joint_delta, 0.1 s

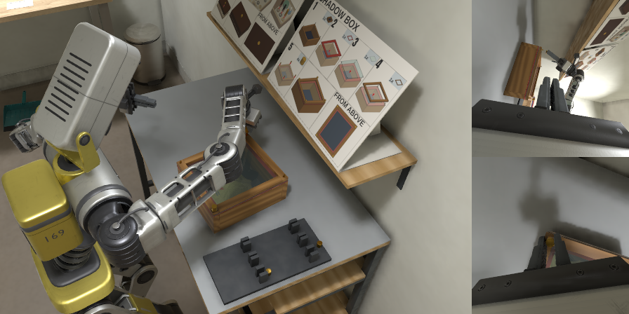R joints 94 -8 -100 47 -91 64 -151, 597 102 947, 35 19 -92, 47 -88 0, 15. L joints -28 46 34 101 -43 65 7, 381 371 964, 64 -77 -4, 2 -3 100, 4. Torso joints 388. Base. Camera -44 -795 1945, 39 58 -72, 83 -55 0

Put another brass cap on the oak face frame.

R491481499471498494491485 L500500500500500500500503 B500500500
